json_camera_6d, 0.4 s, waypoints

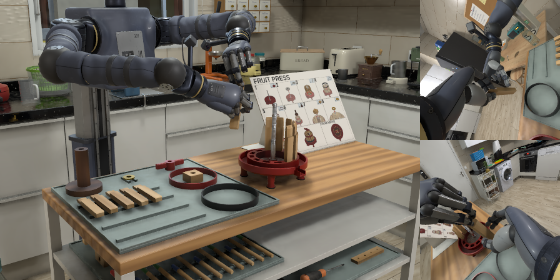R 65 -87 1225, 28 35 89, 94 9 -33, 30, tips 15 24 124, 24 68 125, 6 68 125, -10 41 58, -22 41 53. L 75 -144 1250, 21 96 -17, 33 9 94, 3, tips 15 -39 125, 21 -58 123, 4 -57 121, -10 -40 66, -21 -39 59. Base. Camera 499, 0 -96 -27
{"right": {"position": [0.065, -0.087, 1.225], "rotation": [0.200, -0.932, 0.302, 0.938, 0.093, -0.335], "gripper": 0.030, "thumb": [0.015, 0.024, 0.124], "index": [0.024, 0.068, 0.125], "middle": [0.006, 0.068, 0.125], "ring": [-0.010, 0.041, 0.058], "little": [-0.022, 0.041, 0.053]}, "left": {"position": [0.075, -0.144, 1.250], "rotation": [-0.922, 0.252, 0.294, 0.326, 0.092, 0.941], "gripper": 0.003, "thumb": [0.015, -0.039, 0.125], "index": [0.021, -0.058, 0.123], "middle": [0.004, -0.057, 0.121], "ring": [-0.010, -0.040, 0.066], "little": [-0.021, -0.039, 0.059]}, "base": [0.000, 0.000, 0.000]}

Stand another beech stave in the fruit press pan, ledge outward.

{"right": {"position": [-0.026, -0.094, 1.201], "rotation": [0.020, -0.813, 0.582, 0.988, -0.073, -0.135], "gripper": 0.030, "thumb": [0.015, 0.024, 0.124], "index": [0.024, 0.070, 0.125], "middle": [0.006, 0.069, 0.125], "ring": [-0.010, 0.041, 0.065], "little": [-0.021, 0.040, 0.058]}, "left": {"position": [0.130, -0.162, 1.260], "rotation": [-0.946, 0.280, 0.165, 0.137, -0.118, 0.984], "gripper": 0.000, "thumb": [0.016, -0.052, 0.120], "index": [0.021, -0.053, 0.121], "middle": [0.004, -0.052, 0.119], "ring": [-0.010, -0.040, 0.065], "little": [-0.020, -0.039, 0.059]}, "base": [0.000, 0.000, 0.000]}
